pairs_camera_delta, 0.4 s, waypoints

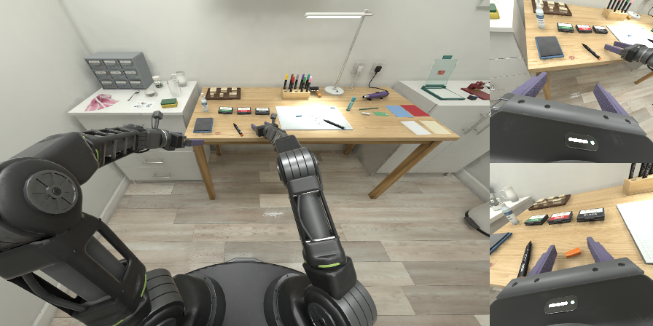R 85 -226 970, -26 -42 87, 96 -21 18, 72. L -246 -110 736, 33 -13 93, 91 31 -28, 110. Camera 592, 0 -68 -74

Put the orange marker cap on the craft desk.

R: position x=+13 y=-9 z=-78 rotation rx=-3.6 ry=+0.1 rz=-0.7 grip=+38 | L: position x=+0 y=+0 z=+0
